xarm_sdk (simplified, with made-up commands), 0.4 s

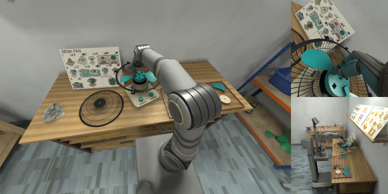R 515 142 203, 1 2 -100, 97 26 1, 0, tips 13 36 104, 15 42 105, 5 36 57. Base. Head -9 53. Camera 10 148 607, 60 -9 -79, -15 -99 0
arm.set_servo_cartesian([514.9, 142.5, 203.3, 179.4, -1.0, 104.9])
arm.set_gripper_position(0)
arm.move_thumb(12.6, 35.5, 104.3)
arm.move_index(15.4, 42.0, 105.3)
arm.move_middle(5.3, 36.5, 56.7)
base.move(0.0, 0.0, 0.0)
head.move(-8.5, 52.6)

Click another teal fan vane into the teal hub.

arm.set_servo_cartesian([516.3, 141.4, 210.6, 179.6, -0.9, 104.9])
arm.move_thumb(14.1, 48.7, 99.3)
arm.move_index(16.3, 28.9, 99.3)
arm.move_middle(5.3, 37.0, 54.0)
base.move(0.1, 0.0, 0.0)
